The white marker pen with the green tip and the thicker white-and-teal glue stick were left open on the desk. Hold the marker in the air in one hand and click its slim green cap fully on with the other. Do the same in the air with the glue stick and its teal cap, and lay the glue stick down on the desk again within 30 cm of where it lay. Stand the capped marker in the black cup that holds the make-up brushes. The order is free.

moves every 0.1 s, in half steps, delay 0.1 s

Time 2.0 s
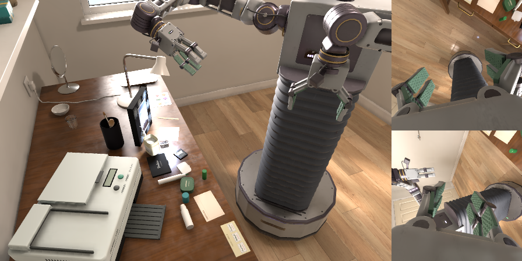C541 R495596450575549456477582553060e494564567 L575604393500600500410500544112e675563386

R516490498496504489500e496532506
R518492497496504489500e494536502
R518492496496504489500e495538504
R516490496496504491500e494536502
R514492497497502493500e494534500
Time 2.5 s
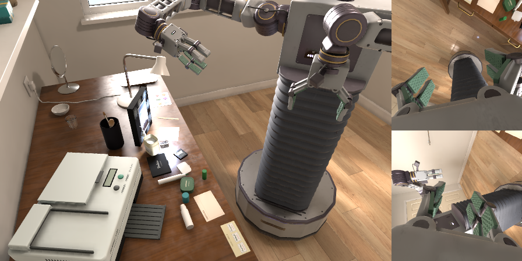C541 R499594449578540451488585551060e494571570 L575604393500600500410500544112e675563386

R514492497498502494500e496528500
R514494497497502493500e498522501
R512496498497504493500e498524501
R512492498497504493500e496530501
R512490498497502493500e496528500
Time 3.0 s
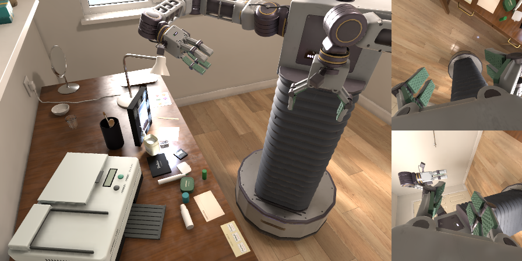C541 R502593448578534448495587549060e494577571 L575604393500600500410500544112e675563386

R516492496497502493500e495528498
R516494496497502493500e496528500
R512492498497504493500e498520501
R510492498497504493500e500520500 Le496504500
R513494500497502493500e499522498 Le496504500
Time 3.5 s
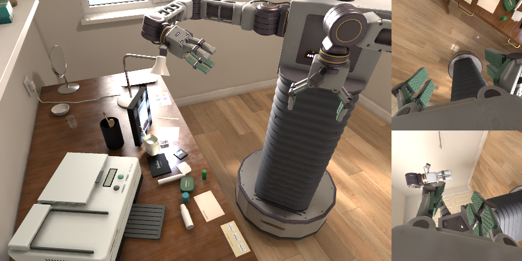C541 R504592447579527445503588547060e494583572 L575604393500600500410500544112e675563386

R516492496497502493500e499524496 Le496504500
R516492496497502493500e501526497
R516490496496504491500e502528499
R516492496496504491500e503526501
R512494498497502493500e499514496
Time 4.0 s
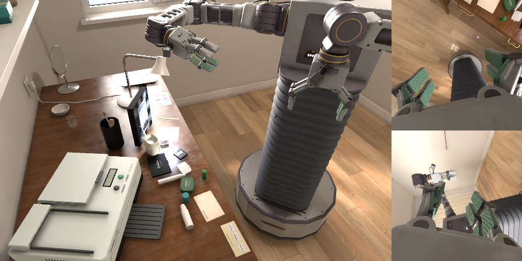C541 R507590446580520443509589545060e495590573 L575604393500600500410500544112e675563386

Re499506496
hold
hold
R497514497505502507488 L493510505505494502460
R489528489509502512500 L478522508512486504460
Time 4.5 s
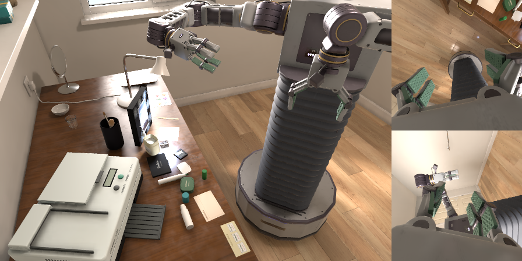C541 R508590445580517442513589544060e495592573 L575605393500600500410500543112e675563385

R476556475519502521500 L454542515522472507460
R463580465526504529500 L433560521530460510460
R456598457532506535500 L418574527537452512461
R453606456534506539500 L413580529540448515500
R453608454535506542500 L409582530542446516500
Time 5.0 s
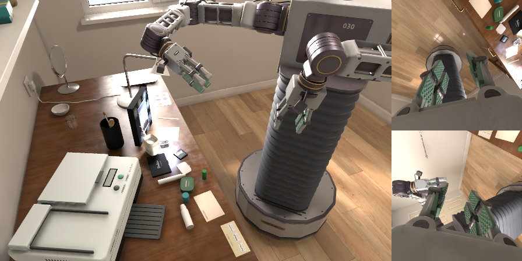C541 R499610437571546446495579561048e491587566 L559619397489597522402486511048e667573385

R451608454537506542500 L409582530542446516500
R451606454537506542500 L409582530542446514500
R449608455535506542500 L406582529540444515500e471578515
R449608455535506542500 L406582529541444517500e475580518
R450608457535506542500 L407580526541446517500
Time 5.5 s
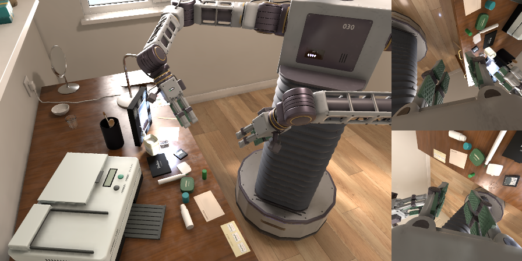C541 R485640425545582465473550582048e484580545 L534642404460581543412479458048e658593387

R451602454535506542500e492476383 L407578526542446516500
R451602456533506543500e499480374 L411578525540446515500
R455594459532506539500e508492373 L417574525538448516500
R459588464529506536500e515500377 L423566523535452514500
R469566473521504528500 L442548516526464512500
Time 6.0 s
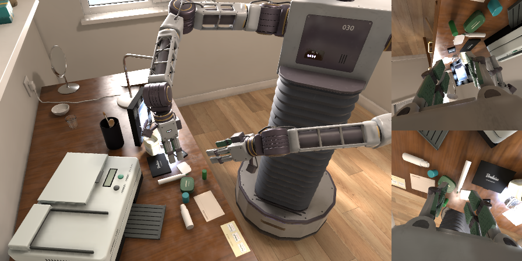C541 R472667413512599491466512593048e483577516 L510663410431558544443493418048e651614395

R480540482514502520500 L463530510515476507500
R493518492e508516465 L483512506508486503500
R499502498502502506500
hold
hold
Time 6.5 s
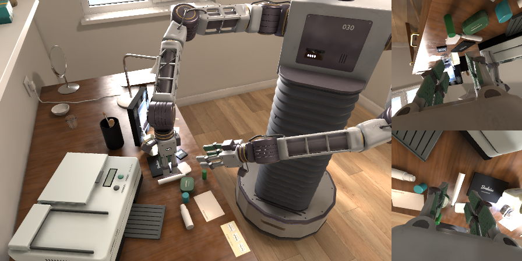C541 R468676410500600500467500594048e485578502 L503669412423550538456500410048e647622401

hold
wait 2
R505492502 L504494500
L505492502
hold
hold
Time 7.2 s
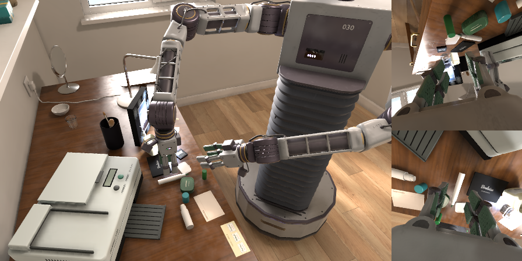C541 R469675410500600500467500594048e485578502 L503669411422550538456500410048e647622401

hold
R503506501500500500479 L501504497501500502491
R501516504 L500516496
R500534504 L499534496
R500546504 L499546496
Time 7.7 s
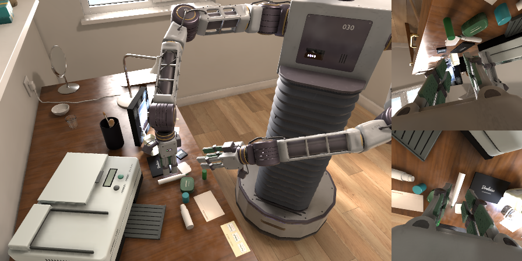C541 R468678410500600500467500594027e485579502 L503671411422550538456500410039e647623401

R501556504 L497552497
R501556504 L499554496
R501546504 L502544499
R503532501 L504532500498498501500
R503516501 L503516501
